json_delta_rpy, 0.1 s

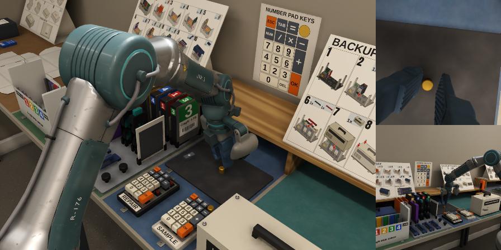R 639 183 49, 21 -6 -98, -11 -99 3, 21. Base. Camera 72 -344 699, 52 64 -57, 78 -63 0

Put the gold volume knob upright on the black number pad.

{"arm": {"position": {"x": -0.2, "y": 0.5, "z": -1.9}, "rotation": {"roll": 0.5, "pitch": 2.9, "yaw": 2.8}}}
